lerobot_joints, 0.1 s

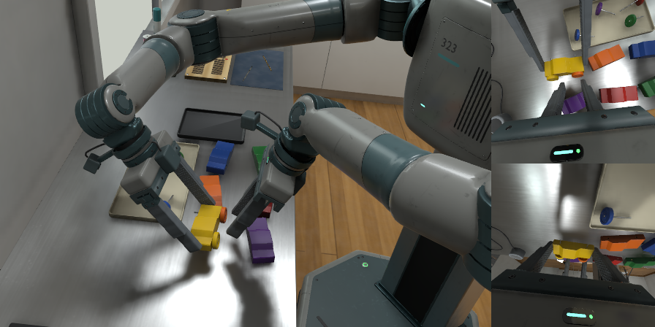R joints 77 30 -77 76 114 -95 89, 601 -113 869, -45 39 -80, -66 -75 0, 99. L joints 98 14 -104 117 -111 65 -112, 541 -83 872, 30 -27 -92, -66 -75 1, 39. Torso joints 630. Camera 893 416 1491, -46 -64 -62, -85 53 8
{"right_j1.pos": 77.2, "right_j2.pos": 29.9, "right_j3.pos": -77.1, "right_j4.pos": 75.8, "right_j5.pos": 114.3, "right_j6.pos": -95.4, "right_j7.pos": 88.5, "right_grip.pos": 77, "left_j1.pos": 97.6, "left_j2.pos": 14.3, "left_j3.pos": -104.2, "left_j4.pos": 116.6, "left_j5.pos": -111.5, "left_j6.pos": 64.7, "left_j7.pos": -112.2, "left_grip.pos": 31, "t1.pos": 630.4}

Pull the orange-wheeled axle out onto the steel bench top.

{"right_j1.pos": 77.2, "right_j2.pos": 29.9, "right_j3.pos": -77.1, "right_j4.pos": 75.8, "right_j5.pos": 114.3, "right_j6.pos": -95.4, "right_j7.pos": 88.6, "right_grip.pos": 68, "left_j1.pos": 98.3, "left_j2.pos": 12.5, "left_j3.pos": -104.7, "left_j4.pos": 116.9, "left_j5.pos": -111.6, "left_j6.pos": 64.6, "left_j7.pos": -109.9, "left_grip.pos": 31, "t1.pos": 630.0}
